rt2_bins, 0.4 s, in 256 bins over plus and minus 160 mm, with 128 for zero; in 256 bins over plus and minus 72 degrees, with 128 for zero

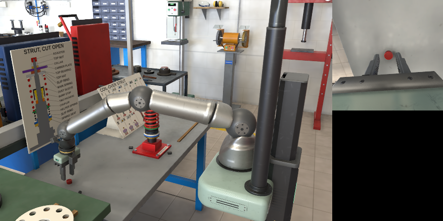R 735 218 763, 14 0 -99, -4 -100 0, 39. Base. Camera -179 1057 1483, 42 -84 -34, -89 -45 -1

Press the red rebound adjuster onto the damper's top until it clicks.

0 128 127 109 128 128 128 164 128 128 128
